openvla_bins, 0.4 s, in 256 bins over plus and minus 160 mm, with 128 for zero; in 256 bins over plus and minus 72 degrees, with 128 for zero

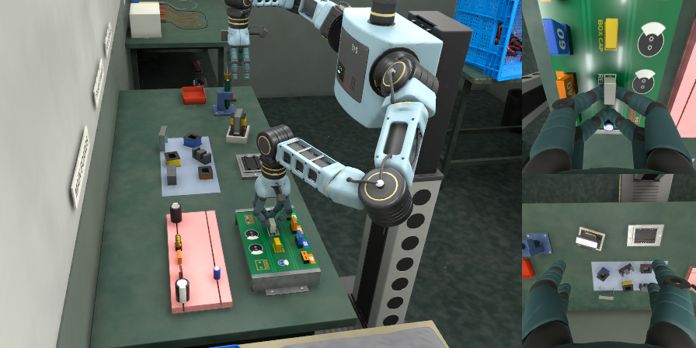R -74 -330 1582, -4 85 52, 19 52 -83, 112, tips 19 -66 131, 19 66 131, -19 66 131, -19 -66 131. L 24 113 1275, -4 85 52, -98 7 -19, 7, tips 19 13 130, 19 -11 131, -19 -6 130, -19 4 130. Base. Camera 826, 4 -85 -52

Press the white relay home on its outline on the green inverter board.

128 128 128 128 128 128 255 128 128 128 128 128 128 128 128 128 128 128 128 128 132 130 128 128 128 0 128 128 128 128 128 128 128 128 128 128 128 128 128 128 128
